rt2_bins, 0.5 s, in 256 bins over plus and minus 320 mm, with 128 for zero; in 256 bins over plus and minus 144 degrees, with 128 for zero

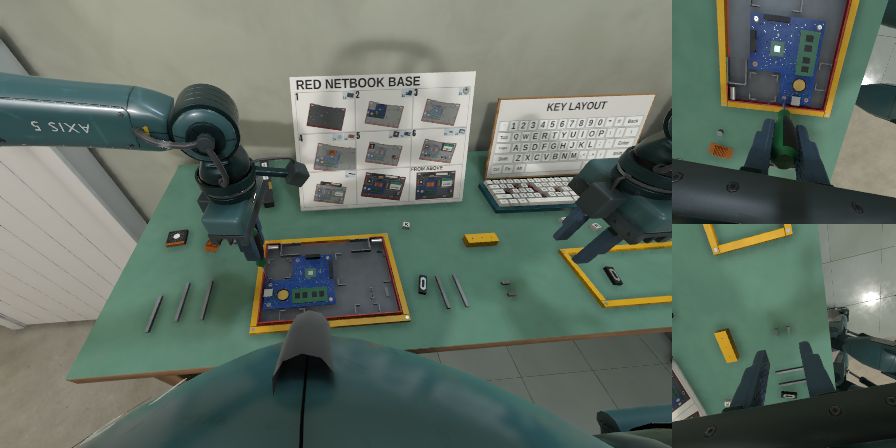R 325 -393 975, 0 0 -100, -100 0 0, 34. L 378 103 956, 0 0 -100, -99 12 0, 22. Base. Head -5 48. Camera 108 -6 1298, 67 -6 -74, -9 -100 0

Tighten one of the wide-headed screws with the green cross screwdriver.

0 128 128 128 128 128 128 176 127 127 128 128 128 185 255 128 128 128 128 128
